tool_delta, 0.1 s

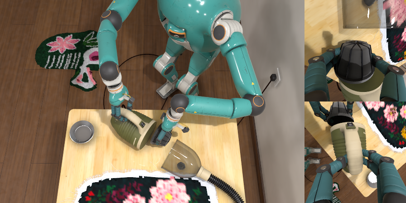R -112 1174 501, 20 92 -33, -57 -17 -81, 21, tips 0 -20 145, 12 20 146, -12 18 146. L 42 1273 441, -25 94 -23, -49 -33 -81, 64, tips 0 41 145, 12 -36 146, -12 -44 146. Camera 1354, 0 90 43, 100 0 0

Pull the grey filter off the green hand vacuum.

R500499495500500500505t500497499i500503499m500503499 L503473484500500500485t500468492i500526494m500527496
